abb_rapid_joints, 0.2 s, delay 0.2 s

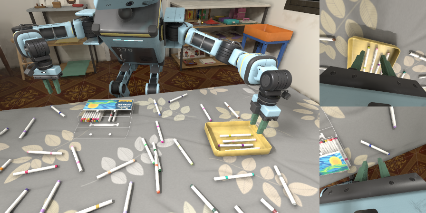R joints 134 60 -86 114 89 -91 47, 546 -297 556, -1 0 -100, 12 -99 0, 30. L joints 116 58 -57 47 72 -93 86, 627 627 507, -1 0 -100, 98 19 -1, 46. Torso joints 41. Base. Camera 1237 318 993, -81 -12 -57, -14 99 0
T_ROB_R: MoveAbsJ [134.2,60.5,-86.4,114.0,89.3,-91.5,46.7], vmax, fine, tool0;
T_ROB_R: g_MoveTo 30.0;
T_ROB_L: MoveAbsJ [116.2,58.1,-57.4,46.8,72.0,-93.3,86.3], vmax, fine, tool0;
T_ROB_L: g_MoveTo 45.8;
Set_torso [40.9];
Set_base [0.0,0.0,0.0];

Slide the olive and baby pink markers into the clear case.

T_ROB_R: MoveAbsJ [134.2,60.4,-86.4,114.0,89.3,-91.5,46.7], vmax, fine, tool0;
T_ROB_L: MoveAbsJ [114.9,57.8,-57.3,46.6,72.1,-92.0,86.3], vmax, fine, tool0;
T_ROB_L: g_MoveTo 49.8;
Set_base [0.0,0.1,0.0];
